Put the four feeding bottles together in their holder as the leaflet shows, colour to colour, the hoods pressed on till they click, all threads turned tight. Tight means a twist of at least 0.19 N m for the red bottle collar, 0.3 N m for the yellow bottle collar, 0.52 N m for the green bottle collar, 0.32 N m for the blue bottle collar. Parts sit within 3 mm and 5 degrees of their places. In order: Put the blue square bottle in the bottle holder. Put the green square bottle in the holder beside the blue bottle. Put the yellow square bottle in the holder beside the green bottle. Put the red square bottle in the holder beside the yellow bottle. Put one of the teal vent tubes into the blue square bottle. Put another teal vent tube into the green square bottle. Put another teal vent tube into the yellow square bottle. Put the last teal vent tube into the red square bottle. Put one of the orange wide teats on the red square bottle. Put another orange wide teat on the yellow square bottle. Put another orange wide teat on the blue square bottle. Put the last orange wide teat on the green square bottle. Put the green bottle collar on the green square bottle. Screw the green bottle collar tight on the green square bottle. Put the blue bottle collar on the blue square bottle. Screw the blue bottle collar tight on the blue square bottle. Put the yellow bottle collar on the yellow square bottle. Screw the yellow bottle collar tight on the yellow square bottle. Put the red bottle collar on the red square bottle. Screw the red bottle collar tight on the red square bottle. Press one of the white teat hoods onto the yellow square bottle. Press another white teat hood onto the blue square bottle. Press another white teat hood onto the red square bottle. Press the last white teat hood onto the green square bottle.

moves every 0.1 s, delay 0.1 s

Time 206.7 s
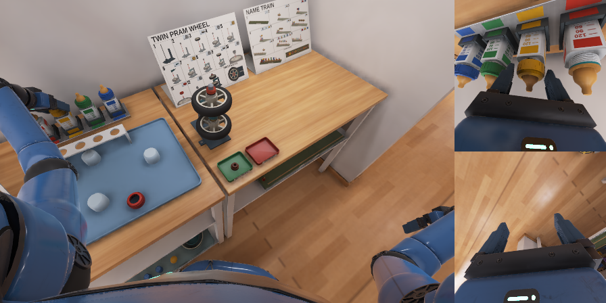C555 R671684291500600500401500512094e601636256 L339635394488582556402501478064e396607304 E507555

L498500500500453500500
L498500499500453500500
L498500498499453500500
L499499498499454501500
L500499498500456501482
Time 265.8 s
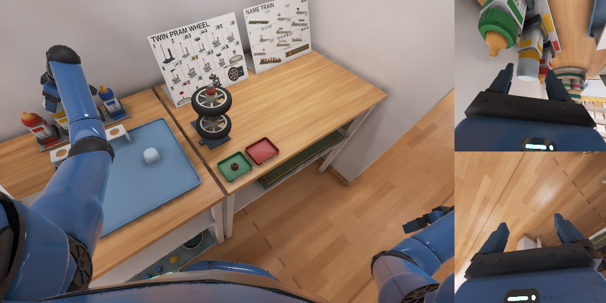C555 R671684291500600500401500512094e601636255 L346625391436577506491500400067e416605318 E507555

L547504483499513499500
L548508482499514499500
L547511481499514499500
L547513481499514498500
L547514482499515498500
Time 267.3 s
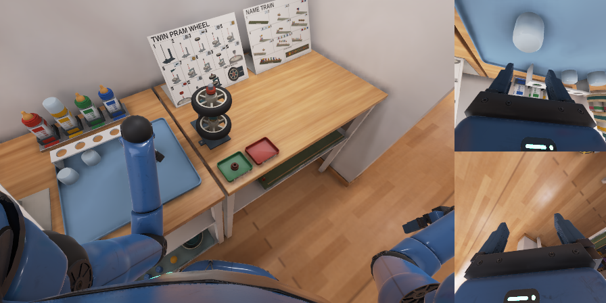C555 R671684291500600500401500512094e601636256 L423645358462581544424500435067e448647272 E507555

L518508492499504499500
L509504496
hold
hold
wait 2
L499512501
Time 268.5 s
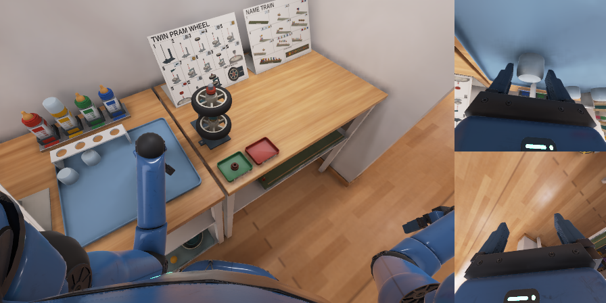C555 R671684291500600500401500512094e601636255 L429657355465582545421500439067e450650260 E507555

L500503500
hold
hold
hold
hold
L500493500
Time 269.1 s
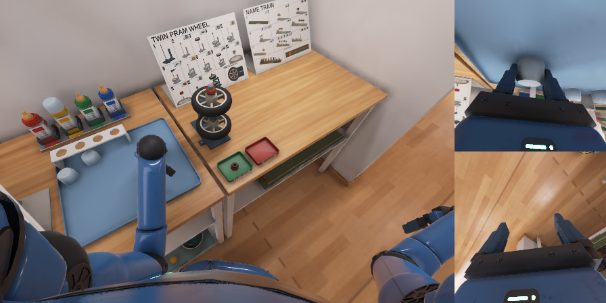C555 R671684291500600500401500512094e601636256 L429659356465582545421500439053e450650259 E507555

L500484500
L497478502
L494477505
L489472511
L483467518
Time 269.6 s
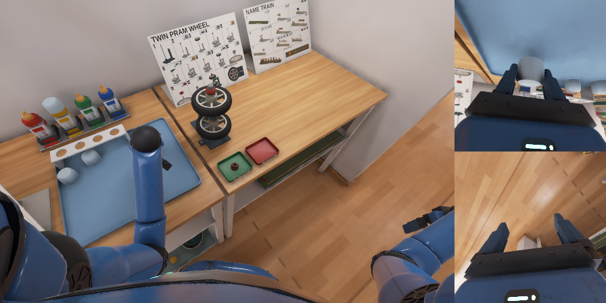C555 R671684291500600500401500512094e601636255 L428651356465582545421500439053e449649265 E507555

L477466524
L473468528
L472471530
L471473531501501500500
L470475533
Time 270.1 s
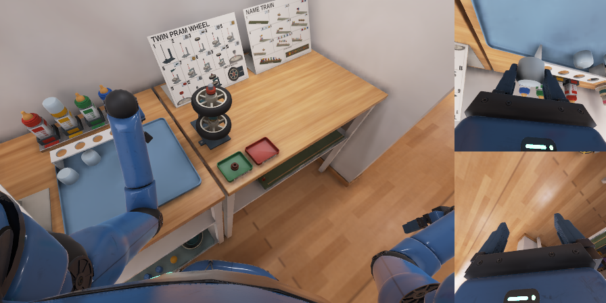C555 R671684291500600500401500512094e601636255 L415633370465582545421500439053e444641287 E507555

L470476534
L470478535500501500500
L469481536
L469483536
L469485537
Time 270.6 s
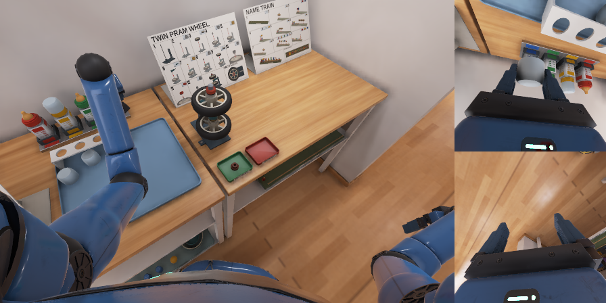C555 R671684291500600500401500512094e601636255 L397620391466582545420500440053e434627306 E507555

L469489538501499501500
L470493538
L473498534
L477503529501499500500
L483507522
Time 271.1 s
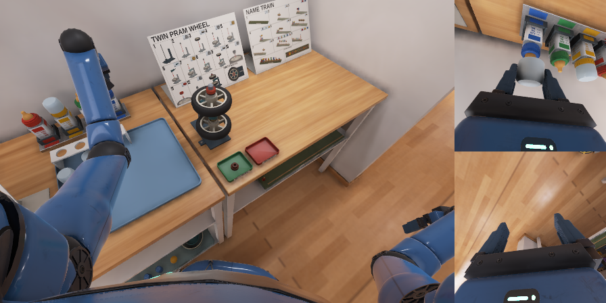C555 R671684291500600500401500512094e601636255 L382616410465582545421500439053e425610319 E507555

L489508515
L494508508
L498506504
L500503502
hold
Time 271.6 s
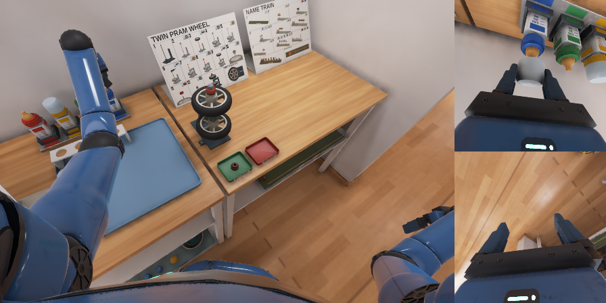C555 R671684291500600500401500512094e601636255 L376620417465582545421500439053e422604322 E507555

hold
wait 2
L499508501
L499516502
L500519501
L500517500
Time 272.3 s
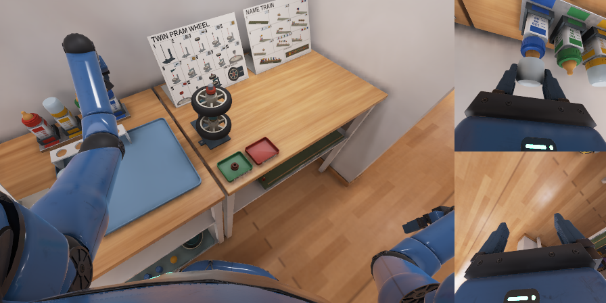C555 R671684291500600500401500512094e601636255 L376622418465582545421500439053e422604322 E507555

L500514500
L500510500
L500508499
L500510500
L500513500
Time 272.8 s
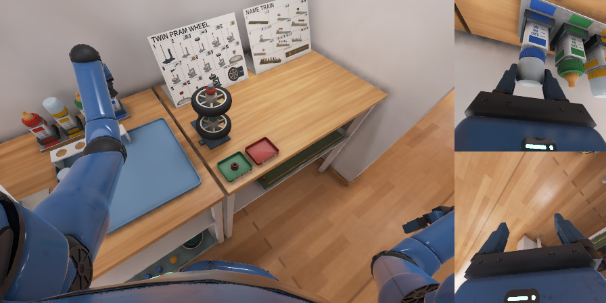C555 R671684291500600500401500512094e600636256 L376630418465582546421500439053e423607320 E507555

L500516500
hold
hold
L499510501
L500505500
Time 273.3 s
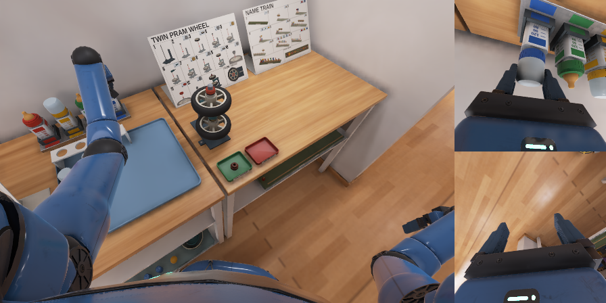C555 R671684291500600500401500512094e600636256 L376630419464581547421500438053e422608321 E507555

L500501500
L500497500
L500496500
L500495500
hold
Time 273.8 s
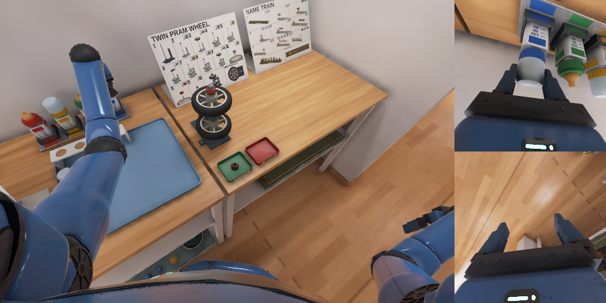C555 R671684291500600499401500512094e601636255 L376629418465582545421500438053e423607320 E507555

hold
hold
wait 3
L501499499
hold
hold
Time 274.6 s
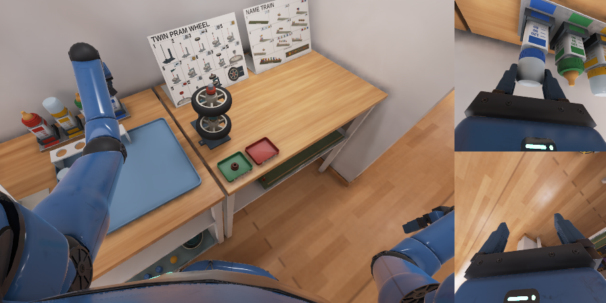C555 R671684291500600500401500512094e601636255 L376629418465582546421500438053e423607320 E507555

L500501499
L500503499500500499513
L500503499
L501502500
L501501500
hold
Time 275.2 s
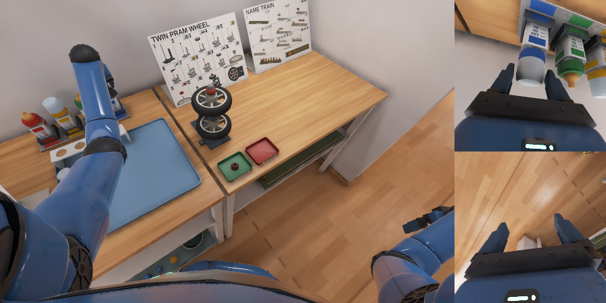C555 R671684291500600500401500512094e601636255 L376630418465582546421501438066e423607320 E507555

hold
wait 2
L504497492
L509494483
L510494473499497500500
L509496464499494500500
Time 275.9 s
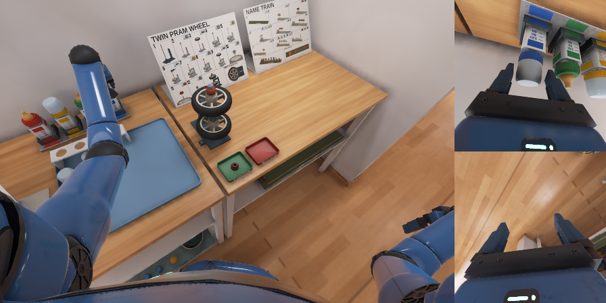C555 R671684291500600500401500512094e601636255 L378629414465582546421501439066e424611318 E507555

L506500456499491499500
L503504451499488499500
L499506449498485499500
L496508449498484499500
L494510450498484498500
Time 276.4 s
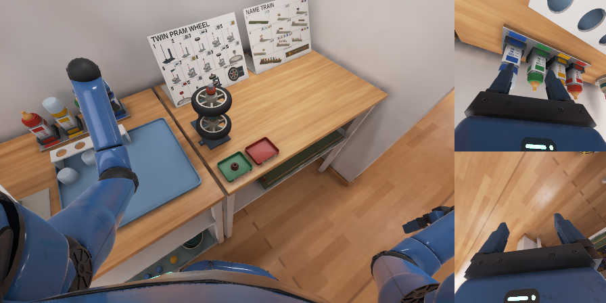C555 R671684291500600500401500512094e601636255 L381629390458583537434500425066e428625307 E507555

L493511449498483498500
L491511449499483499500
L490511450499483499500
L489512450498483498500
L488513451498484498500
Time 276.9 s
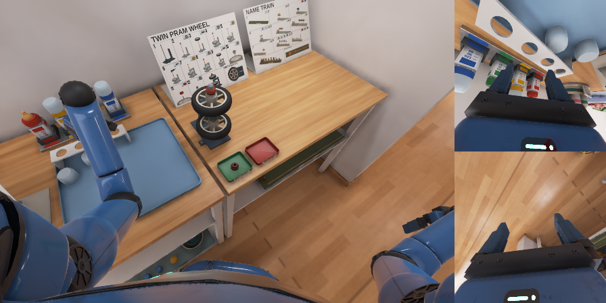C555 R671684291500600500401500512094e601636255 L377634366452585523457501410066e430635293 E507555

L487514452499485498500
L486515454499486499500
L486516461499489499500
L487516470500493499500
L490514481500497500500
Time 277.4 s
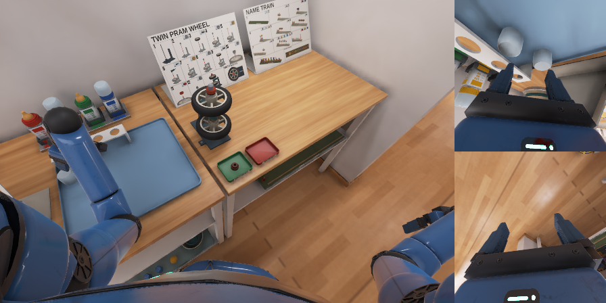C555 R671684291500600500401500512094e601636255 L370642340450586508483500401066e430642280 E507555

L492512489
L494510495
L495509498
L497505499
hold
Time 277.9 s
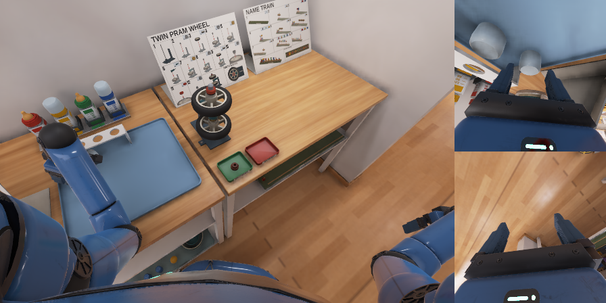C555 R671684291500600500401500512094e601636255 L365649332450587506487500401066e431644275 E507555

hold
hold
hold
L494510501
L489520502
L488520502
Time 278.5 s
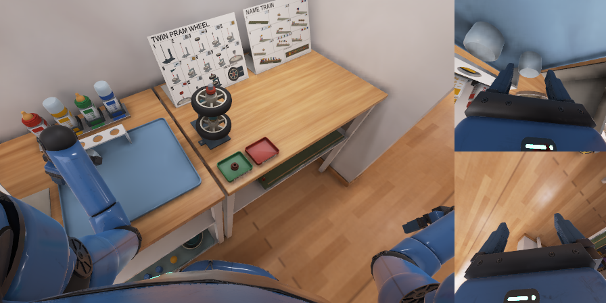C555 R671684291500600500401500512094e601636255 L363653333450587506487500401066e431645274 E507555

L490516501500500500477
L494511501
L497506500
L499502500
hold
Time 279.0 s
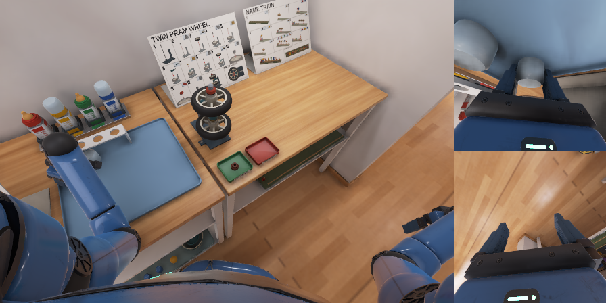C555 R671684291500600500401500512094e601636255 L359659333450587506487500401053e431645273 E507555

hold
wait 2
L500495500
L500490500
L499491500
L501494500500501500500
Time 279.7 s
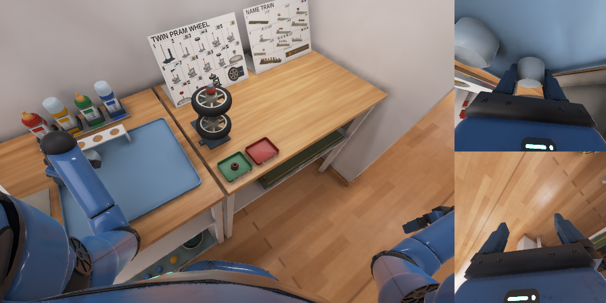C555 R671684291500600500401500512094e601636255 L359657333451587506487500401053e430645273 E507555

L508493500500503500500
L514490500500505500500
L515486500500505500500
L512484502500506500500
L507481505500507500500
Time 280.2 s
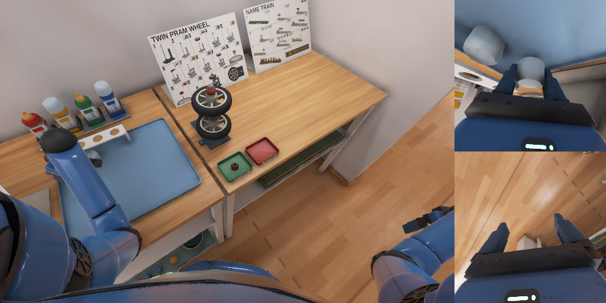C555 R671684291500600500401500512094e601636255 L364652333451587509481500402053e431645273 E507555

L501477508500507500500
L491471515500509500500
L481466521500511500500
L473466525500509500500
L468468527500506500500
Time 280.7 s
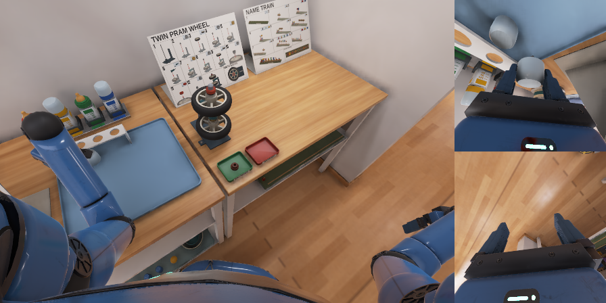C555 R671684291500600500401500512094e601636255 L362638340453587517465500406053e425640282 E507555

L466472528501501500500
L464475529501497500500
L463478530500493500500
L462481531500490501500
L462485533501489501500
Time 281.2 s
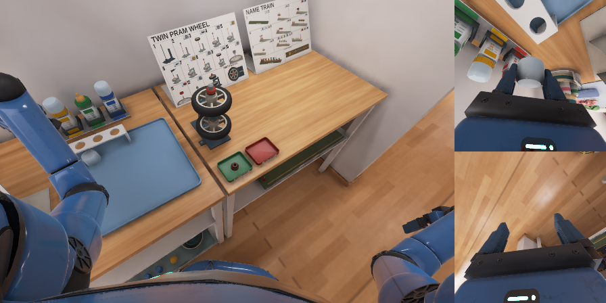C555 R671684291500600500401500512094e601636255 L345624354454587518464500407053e409623298 E507555

L463488534501490501500
L465493535501494501500
L468497534
L476500527
L485503518
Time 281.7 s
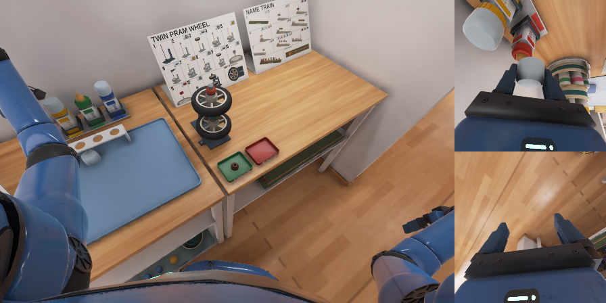C555 R671684291500600500401500512094e601636255 L323618375451587510479499402053e398598311 E507555

L492505510
L496506505
hold
L500501501
hold
